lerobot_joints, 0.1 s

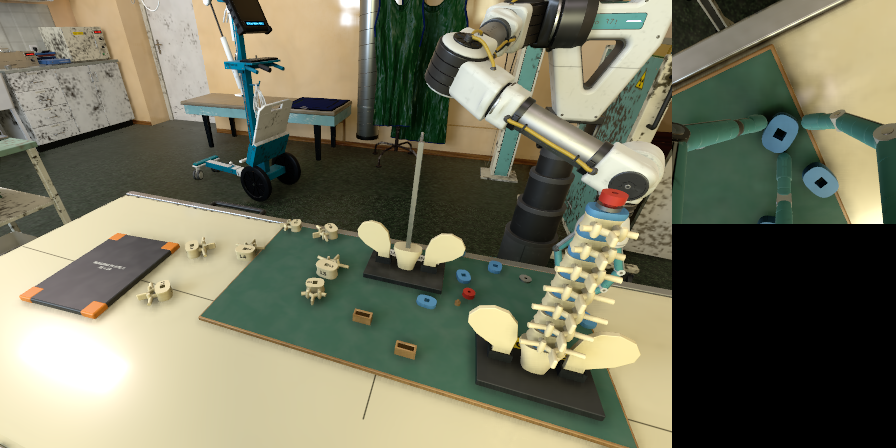R joints 82 24 -109 90 -100 67 -147, 473 -17 750, 0 0 -100, 81 58 0, 40, tips 0 -26 200, 23 13 199, -23 13 199. Torso joints 368. Base. Camera 1145 -315 1253, -80 -29 -52, -34 94 -1
{"j1.pos": 81.9, "j2.pos": 24.0, "j3.pos": -109.0, "j4.pos": 89.7, "j5.pos": -99.8, "j6.pos": 67.4, "j7.pos": -146.6, "grip.pos": 23, "thumb_x.pos": 0.0, "thumb_y.pos": -25.8, "thumb_z.pos": 199.5, "index_x.pos": 23.1, "index_y.pos": 13.2, "index_z.pos": 199.2, "middle_x.pos": -22.7, "middle_y.pos": 13.4, "middle_z.pos": 199.3, "t1.pos": 368.4, "forward.pos": 0.0, "left.pos": 0.0, "turn_left.pos": 0.0}

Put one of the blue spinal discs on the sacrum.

{"j1.pos": 81.9, "j2.pos": 24.0, "j3.pos": -109.0, "j4.pos": 89.7, "j5.pos": -99.8, "j6.pos": 67.4, "j7.pos": -146.6, "grip.pos": 18, "thumb_x.pos": 0.0, "thumb_y.pos": -20.8, "thumb_z.pos": 199.5, "index_x.pos": 19.1, "index_y.pos": 11.2, "index_z.pos": 199.2, "middle_x.pos": -18.7, "middle_y.pos": 11.4, "middle_z.pos": 199.3, "t1.pos": 368.4, "forward.pos": 0.0, "left.pos": 0.0, "turn_left.pos": 0.0}
